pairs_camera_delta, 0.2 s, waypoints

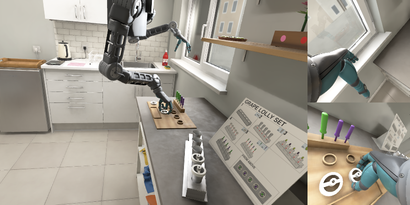R 76 57 1294, -8 93 36, 84 26 -48, 51, tips 15 14 124, 24 78 125, 6 80 125, -10 40 66. L 246 -448 1624, -8 92 37, -98 -14 12, 96, tips 15 12 123, 21 -106 124, 4 -106 125, -13 -107 122. Base. Camera 553, 8 -92 -37

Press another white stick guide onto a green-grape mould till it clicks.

R: position x=+0 y=+5 z=+2 rotation rx=+0.0 ry=+0.0 rz=+0.0 grip=-8 thumb thumb_x=+0 thumb_y=+4 thumb_z=+0 index index_x=+0 index_y=-4 index_z=+0 middle middle_x=+0 middle_y=-5 middle_z=+0 ring ring_x=+0 ring_y=+1 ring_z=-1 | L: position x=+0 y=+0 z=+0 | base forward=+0 left=+0 turn_left=+0.0
